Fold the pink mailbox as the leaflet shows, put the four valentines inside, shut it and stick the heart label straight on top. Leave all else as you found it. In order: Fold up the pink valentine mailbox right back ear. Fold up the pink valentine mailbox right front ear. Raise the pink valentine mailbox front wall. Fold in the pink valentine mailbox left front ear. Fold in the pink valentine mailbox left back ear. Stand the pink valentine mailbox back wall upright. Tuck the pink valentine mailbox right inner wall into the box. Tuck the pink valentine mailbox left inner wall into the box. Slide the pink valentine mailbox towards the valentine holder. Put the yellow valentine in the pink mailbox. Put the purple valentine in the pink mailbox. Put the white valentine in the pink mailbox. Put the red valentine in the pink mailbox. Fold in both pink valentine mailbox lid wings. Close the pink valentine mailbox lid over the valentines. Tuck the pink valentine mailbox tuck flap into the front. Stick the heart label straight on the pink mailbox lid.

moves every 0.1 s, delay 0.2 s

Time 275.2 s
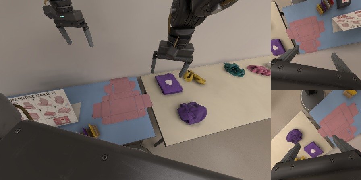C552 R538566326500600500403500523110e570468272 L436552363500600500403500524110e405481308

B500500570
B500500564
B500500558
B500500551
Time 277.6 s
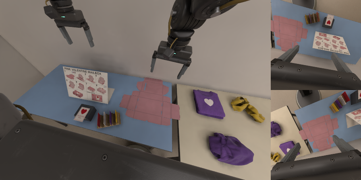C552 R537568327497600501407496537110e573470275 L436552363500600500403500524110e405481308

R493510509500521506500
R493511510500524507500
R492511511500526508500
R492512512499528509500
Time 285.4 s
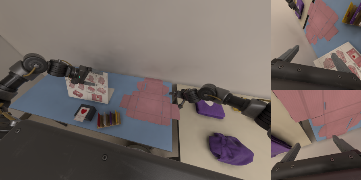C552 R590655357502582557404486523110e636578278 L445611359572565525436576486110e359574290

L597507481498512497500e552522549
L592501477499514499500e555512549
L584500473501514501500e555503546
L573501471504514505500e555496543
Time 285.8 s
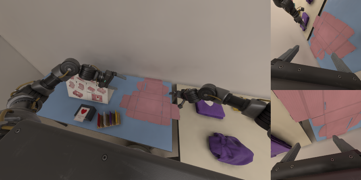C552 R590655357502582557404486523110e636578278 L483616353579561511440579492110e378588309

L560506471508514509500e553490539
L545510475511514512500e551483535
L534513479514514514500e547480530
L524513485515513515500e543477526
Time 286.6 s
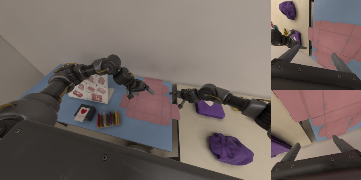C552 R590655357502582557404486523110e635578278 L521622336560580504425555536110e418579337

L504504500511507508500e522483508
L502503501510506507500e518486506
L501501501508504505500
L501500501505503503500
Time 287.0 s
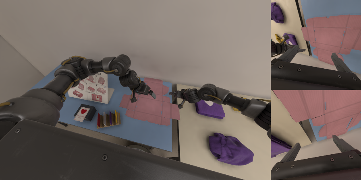C552 R590655357502582557404486523110e635578278 L523624336550586513424537553110e429571342

L500500501502501502500
hold
hold
R503515504498500501460 L501520510500497503476e506497501
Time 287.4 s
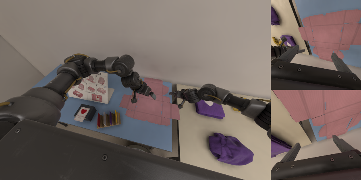C552 R590655357502582557404486523110e635578278 L523625337547587517424530557110e433568343

R506531508495500503460 L502539521500494506500e512503500
R507541511494499504460 L502550528500493508500
R507540513494499504460 L502549529500493508500
R507540511494499504460 L501550528501492508500
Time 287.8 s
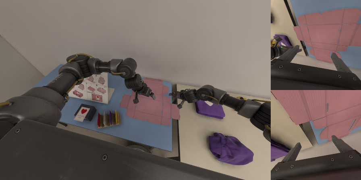C552 R592662359500584554404485524098e634580279 L524634342541589519420526553102e436568343

R506535510495499503460 L500549527501492509500
R504523505497500502460 L500549527501492509500
R502509502499500501460 L501549527501492508500
R501501500500500500461 L501549528501492508500
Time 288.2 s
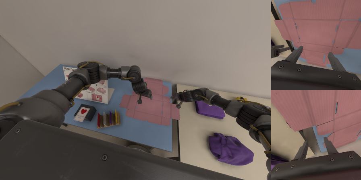C552 R594678364495588547405482524046e627587282 L525654353528593522412516545086e444576341

L501549527501492508500
L501547525501493508500
L501545523501493507500
L501536515
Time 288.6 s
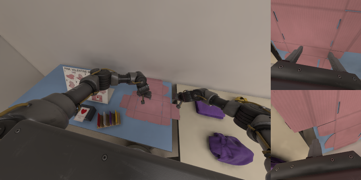C552 R595679364495588547405482524000e625588283 L525674364515596525407505535086e456584336

L500526505500498502500
L500518500
L500515499
L500509500
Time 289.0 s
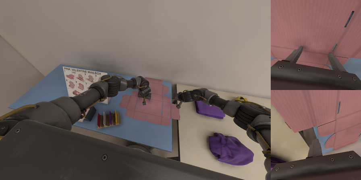C552 R594679364495588547405482524000e625588283 L525687369508596526405500531086e468591330

hold
L500507500500500500500
hold
hold
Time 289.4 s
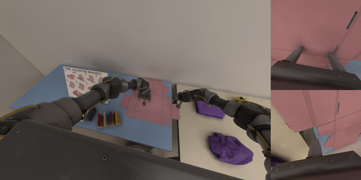C552 R595679364495588547405482524000e625588283 L525689370508596526405500531086e470592329

hold
hold
R501501503
R501502503
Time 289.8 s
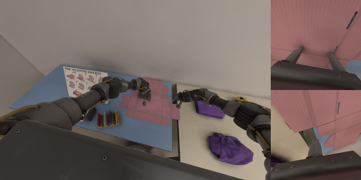C552 R595679364495588547405482524000e625588283 L525689369508596527405500531086e470592329

hold
hold
hold
R498510502498500494500 L500509500
R497520502497500489500e478505516 L500510500
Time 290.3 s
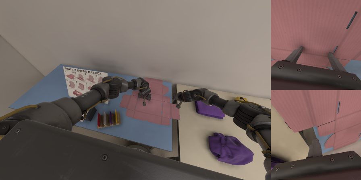C552 R595679365495588547405482524000e625588284 L525689369508596526405500531086e470592329

R495524502496500487500
R497522503497500488500
R498517503498500493500
R500513501
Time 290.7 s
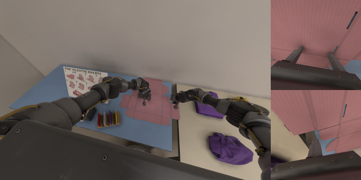C552 R594684365505590544403494524000e618590288 L526689370508596527405500531086e470593329

R501507501
hold
hold
R497504502
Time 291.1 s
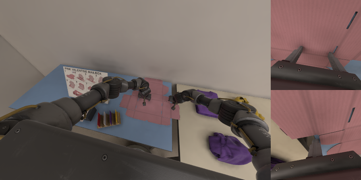C551 R593689365511590543403500524000e613592291 L526689370508596527405500531086e470593330

R493504502
R490504503
R489504503
R491501504
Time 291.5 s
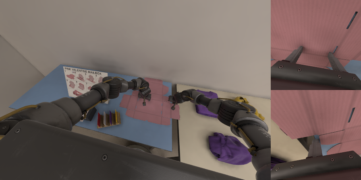C551 R593689366512590543403501525000e613593291 L525689370508596527405500530086e470593330

R492497504 L500511500
R492491504
R490485505
R486481505
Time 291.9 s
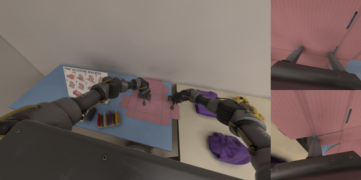C551 R591688366512590542403502525000e612593291 L525689370508596527405500530086e470592330

R485481505
R495495503e503494501
R506512500
R510524499
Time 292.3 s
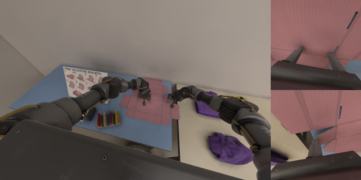C551 R589681366513590542403502525000e613589292 L525689370508596527405500530085e470593330

R506523500
R498515502
R492505503500500501500
R488493505502500507500
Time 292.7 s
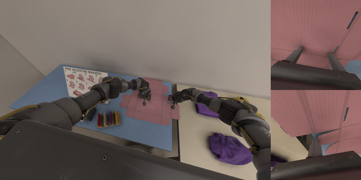C552 R592687365511590543403500524000e613592291 L526689370508596527405500530085e470593329

R483484506503500514500
R477479507504500517500
R472479509503499515500
R465481512503499512500e501494503 L500510500
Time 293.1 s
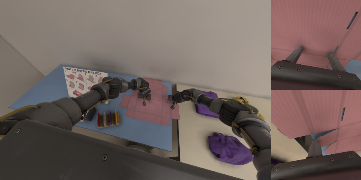C551 R590685366505590544403493525000e615592289 L525689370508596527405500530085e470593330

R459484516502498510500
R461491516502500507500
R462498513501500506500
R463511510501500506500 L499510501
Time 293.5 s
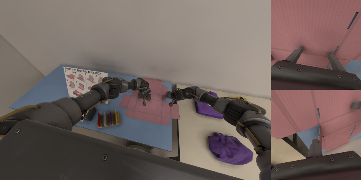C552 R578677369490587548406476524000e617590290 L526689370508596527405500530085e470593329

R466520510501500505500
R471526508
R479526507
R490517504
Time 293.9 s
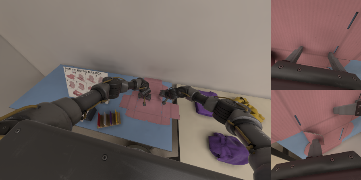C551 R564679374483585550408468523000e608594293 L525689370508596527405500530085e470593329

R497509502
Re500498502
hold
hold
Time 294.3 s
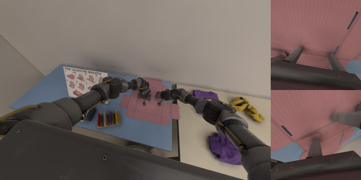C552 R558686375483585550408468523000e601598294 L526689370508596526405500530085e471593329

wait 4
R501503502
hold
R501503502
hold
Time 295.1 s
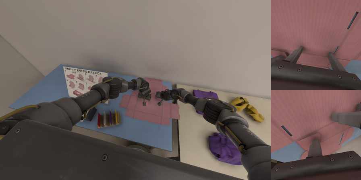C551 R558686375482585550408467523000e601597294 L526689370508596527405500530085e470593329

hold
R506488499499500497500 L500511501
R510474494498500494500 L500512501
R511466486497499494500
R509469477495499495500e526479498
R508475467494499497500e528482494
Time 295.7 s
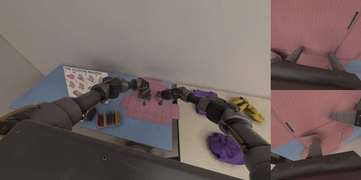C551 R560681374486586549407471523000e604595294 L526689370508596526405500530085e471593329

R508481459493498499500e529486490
R512492453492498500500
R516500452491498501500
R519507451491498501500
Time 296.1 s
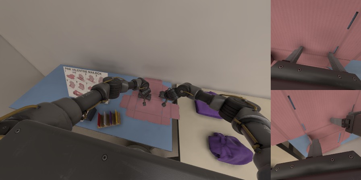C551 R563670361489590543405477523000e616588292 L526689370508596527405500530085e471593329

R520509451491498500500
R521510450491498500500e525498477
R521512451491499500500e524498476
R522515453493499501500e523501473
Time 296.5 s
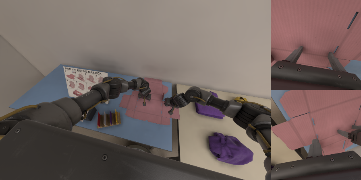C551 R570670341488594533405479523000e627588283 L526689370508596526405500530085e471593330

R521520456494499500500e520505472
R518525463495499497500e512508479
R512527475496500494500
R505530487495500489500
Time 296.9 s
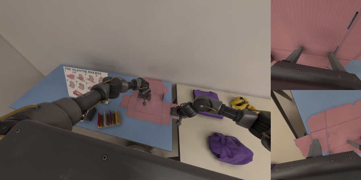C551 R578676321487596524405482523000e636588273 L526689370508596526405500530085e471593330

R499530497495500486500
R497523502497500489500
R499516503
R501508502
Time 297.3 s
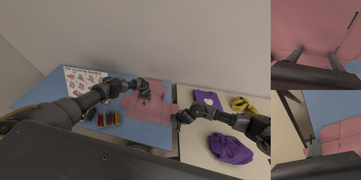C551 R580686313500598518403495524000e631594274 L525689370508596526405500530085e470593330

hold
hold
R497505503
R493504505499499500500
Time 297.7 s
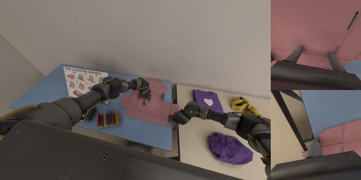C551 R580689314504598518403500524000e628596276 L526689370508596527405500530085e471593330

R490504505
R490504506
R491501505
R492498505 L500512501
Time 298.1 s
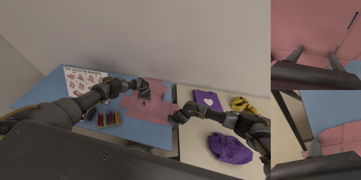C551 R579689314505598517403501523000e626596278 L525689370508596527405500530085e470593330

R492492505 L499512500
R492485506501500502500
R489480507e500489509
R488480507 L499512499
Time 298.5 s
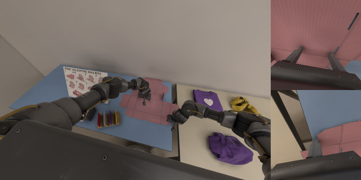C551 R577688314506599516403502523000e625596278 L525689370509596527405500531085e470592330

R497494505
R508511502 L500512499
R511522502
R507522502
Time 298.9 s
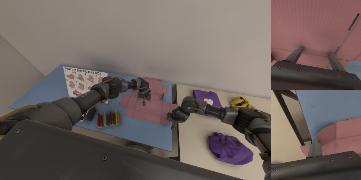C551 R576682314505599516403501523000e625593281 L526689370509596527405500531085e470593330

R499514502
R492504503500500501500
R488492505502500507500
R485483506503500514500
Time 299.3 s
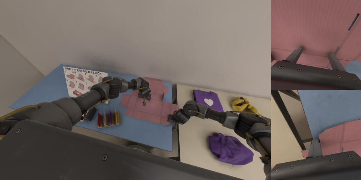C552 R578689314504598517403500523000e626596277 L526689370509596527405500531085e470593330

R480477507504500516500
R474477508503500515500
R467479511502499512500e502494503
R460483513501499511500 L500512499
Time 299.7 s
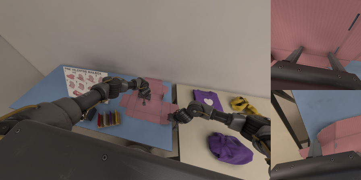C551 R574684315492598521404487524000e631594273 L525689371508596527405500531085e470593330

R459492514501499508500
R461500512501500506500 L500512499
R462512510501500505500
R465521510501500505500
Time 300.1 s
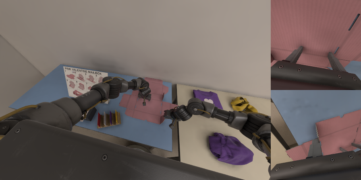C552 R561676318479595523406473523000e630593275 L526689370509596527405500531085e471593329

R473526508e479518504
R481525506e482514503
R490517504
R497508502
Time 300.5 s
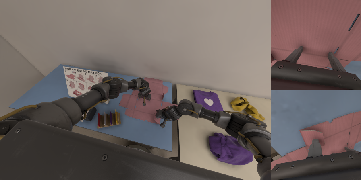C552 R547683322473593524408468523000e620601279 L526689370509596527405500531085e470593329

hold
hold
R504487501
R508471499499500500540
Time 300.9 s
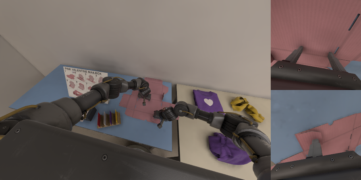C551 R544687323473593525408468522000e617603279 L525689370509596527405500531085e470593330

R514464496498500499540
R520468489496500497540e516475507
R530474481492499494540
R535481476489499492540
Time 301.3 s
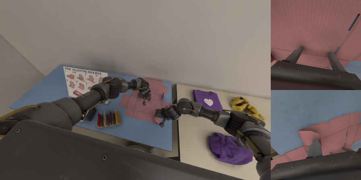C551 R547678321474593524408468523000e621598280 L526689370509596527405500531085e471593329

R525500483491500494540
R509519495495500497528
R498531503
R496530506
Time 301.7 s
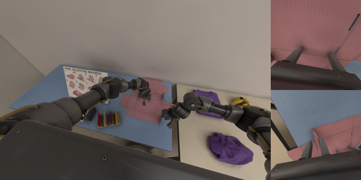C551 R558670313481597514406478525032e626590282 L526689370509596527405500531085e470593330

R497520504
hold
R501502502
R501501502500500500460
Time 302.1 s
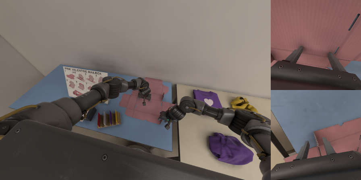C552 R556680314482598512405479525046e623596281 L526689370509596527405500531085e470593329

R501501502500500500460
R501501502500500500460
R501501502499500500463
hold
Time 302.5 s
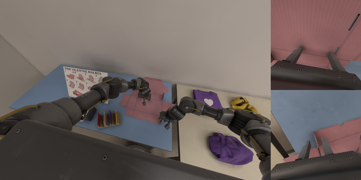C552 R557681314482598513405479525030e623596280 L526689370509596527405500531085e470593329

R500501502
hold
hold
hold
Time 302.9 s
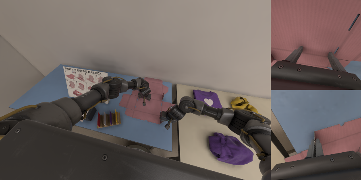C551 R557681314483598512405480525003e622596281 L525689370509596527405500531085e470593330

hold
R499496507498500502504
R501492513496499502500
R502489519495499502500
R502488523497499501500
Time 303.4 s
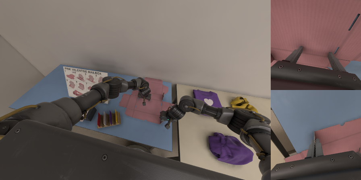C551 R557680314482598509405480525002e622595282 L525689370509596527405500531085e470593330

R502491524497499501504
R502493525497498501500
R502496526496498500500
R502498527496499500500
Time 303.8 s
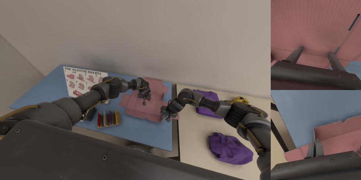C551 R559676320482598500405483526004e619592287 L525689370509596527405500531085e470593330

R502502527496499499504e481490518
R502505527496499499500
R502508525495498498504
R502510524495498498500
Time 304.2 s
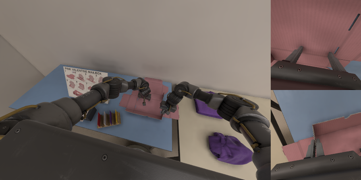C551 R560676328484598491404487526006e612588294 L526689370509596527405500531085e470593330

R502513522495499497500
R502513520496499497500
R501510514498499498500
R500506508500500500504
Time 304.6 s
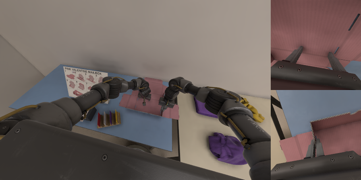C551 R561678335490598482404494526005e599586302 L526689370509596527405500531085e470593330

hold
R499503504501501501504
hold
hold
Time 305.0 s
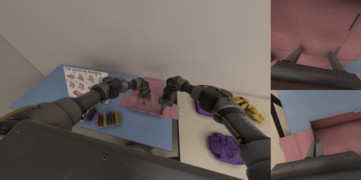C551 R561680337492598480403497526003e593585304 L526689370509596527405500531085e470593330

hold
R499503504501500502500
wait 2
R501502502500500500500
hold
R500502502500500501504
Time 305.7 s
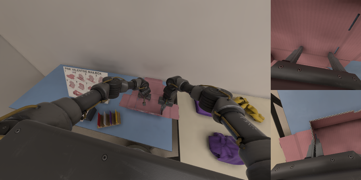C551 R561680337492598480403497525003e592585304 L526689370509596527405500531085e470593330

hold
R501502502500500500500
hold
hold
hold
